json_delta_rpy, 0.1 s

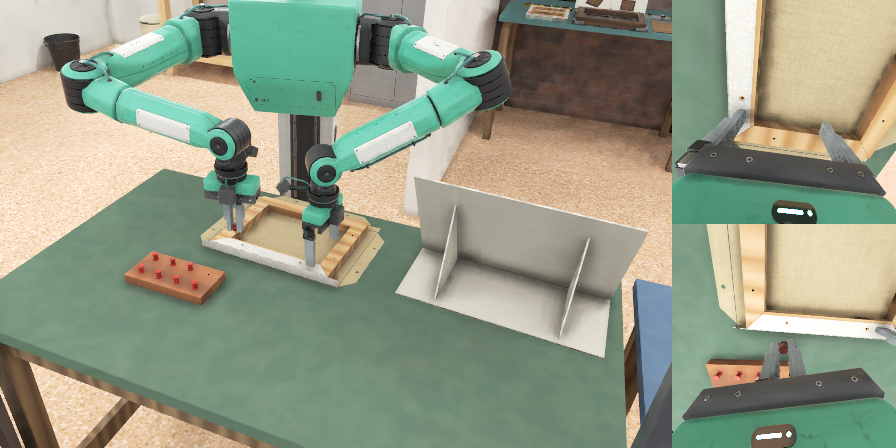R 558 -50 86, 0 0 -100, 4 100 0, 12. L 535 145 35, 0 1 -100, -95 30 0, 110. Base. Camera 1605 290 784, -84 -9 -54, -13 99 3

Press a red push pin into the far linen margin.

{"right": {"position": {"x": -3.5, "y": 1.2, "z": -6.7}, "grip": 0.00}}
